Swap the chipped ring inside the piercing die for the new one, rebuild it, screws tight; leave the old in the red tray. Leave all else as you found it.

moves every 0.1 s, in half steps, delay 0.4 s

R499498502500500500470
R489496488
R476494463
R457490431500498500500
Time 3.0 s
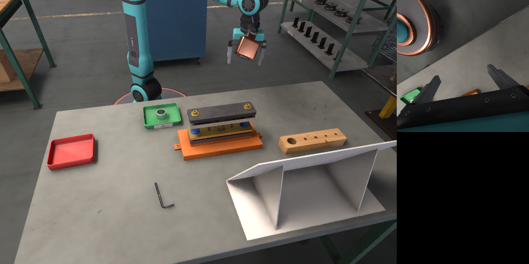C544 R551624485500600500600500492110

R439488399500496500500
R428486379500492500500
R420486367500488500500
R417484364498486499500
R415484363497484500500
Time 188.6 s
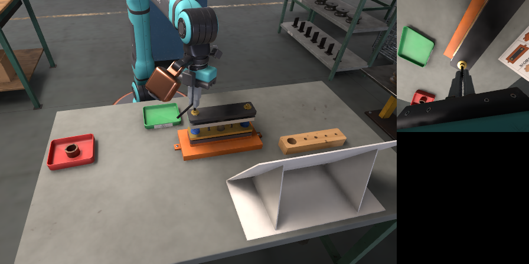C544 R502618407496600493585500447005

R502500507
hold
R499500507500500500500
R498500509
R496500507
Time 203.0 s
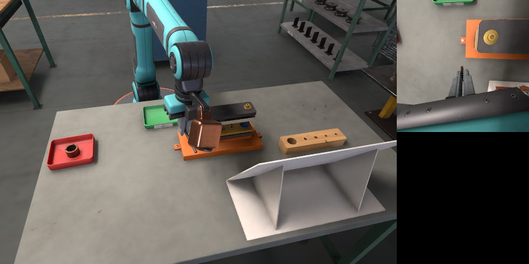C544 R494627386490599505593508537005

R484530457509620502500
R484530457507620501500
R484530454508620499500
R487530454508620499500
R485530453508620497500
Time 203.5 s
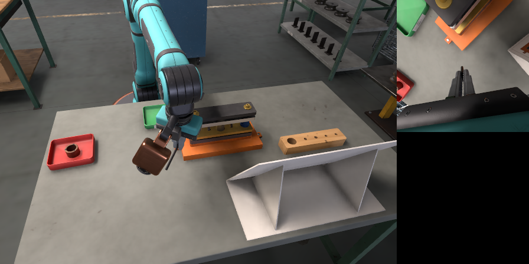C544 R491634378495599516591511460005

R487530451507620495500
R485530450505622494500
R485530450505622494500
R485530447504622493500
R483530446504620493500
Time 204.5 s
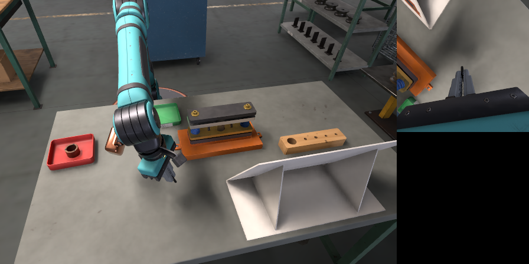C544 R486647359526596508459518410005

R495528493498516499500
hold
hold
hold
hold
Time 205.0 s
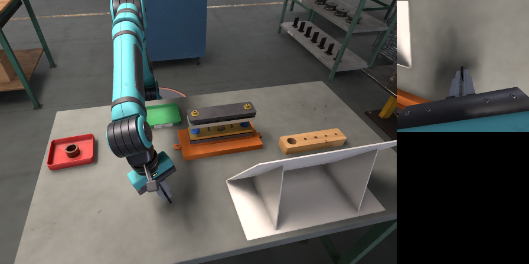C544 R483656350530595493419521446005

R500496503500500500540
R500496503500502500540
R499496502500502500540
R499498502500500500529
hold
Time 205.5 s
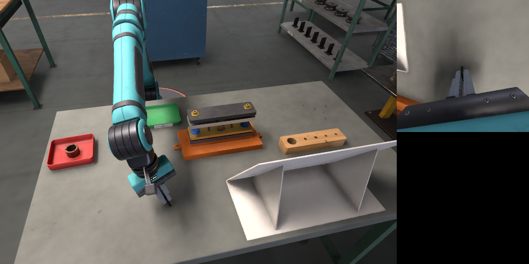C544 R483658350529595491417521448009

hold
hold
hold
R499478502
R497458503
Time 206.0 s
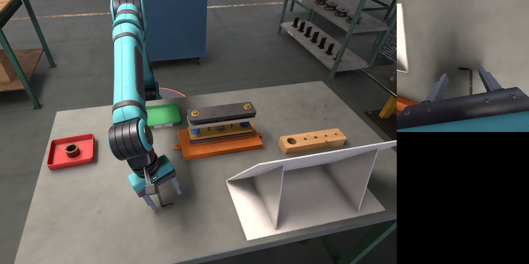C544 R483658350529595492417521448070

R495432503502502510500
R493416505504502520500
R490402505509504535500
R488394505513504546500
R488402505513504543500
R489420504512504535500
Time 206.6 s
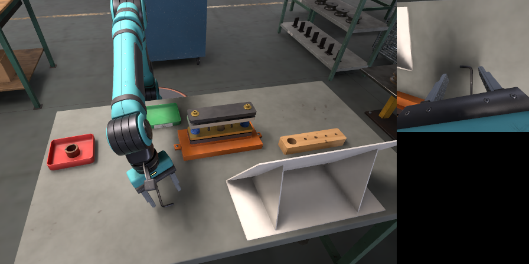C544 R483653350527596492417519448070

R492446503
R493470502504502511500
hold
hold
hold
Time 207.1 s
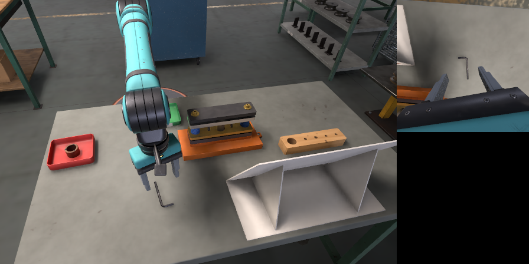C544 R481635350503600499413502451070

hold
hold
hold
hold
hold
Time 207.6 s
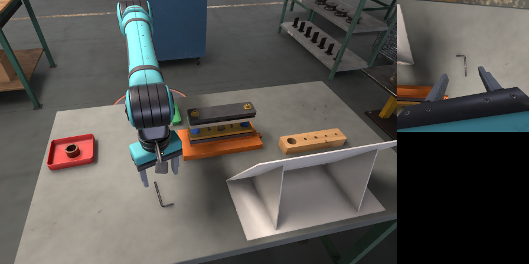C544 R481633350500600500412500452070

hold
hold
hold
hold
hold
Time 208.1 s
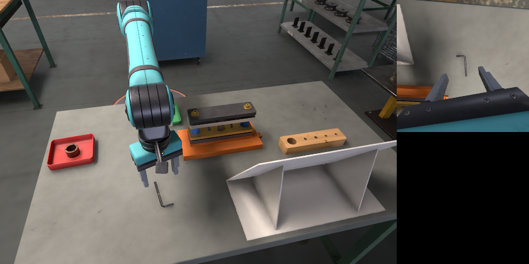C544 R481633350500600500413500452070

done
